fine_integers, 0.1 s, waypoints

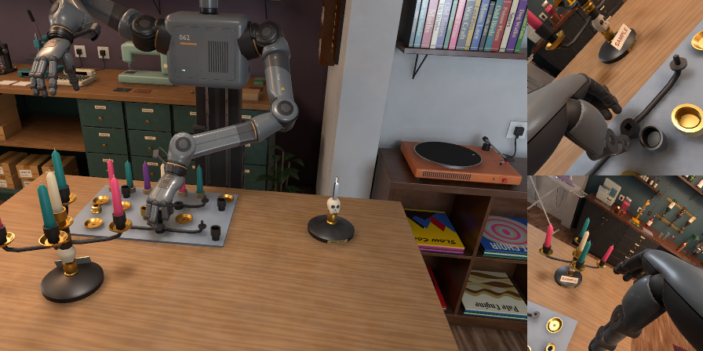R 522 -299 1254, 15 13 -98, 99 -8 14, 96, tips 17 -13 122, 29 106 123, 6 107 125, -18 107 121. L 597 -26 908, 0 -1 -100, -97 26 0, 35, tips 17 -22 123, 26 -73 124, 6 -74 124, -13 -40 66. Camera 1569 350 1557, -89 -8 -44, -11 99 3
52243,-29905,125406,22775,21293,3127,9600,1686,-1270,12194,2906,10597,12349,560,10700,12461,-1797,10679,12108,59715,-2628,90842,19059,-24884,94,3476,1725,-2247,12311,2595,-7339,12437,560,-7407,12390,-1312,-4022,6570

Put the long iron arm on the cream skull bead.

52206,-29893,125483,22776,21291,3129,9600,1682,-1267,12195,2905,10593,12350,560,10697,12462,-1797,10676,12109,59411,-3516,88612,19124,-24864,73,3813,1683,-1930,12401,2608,-7396,12488,560,-7318,12340,-1311,-4024,6744
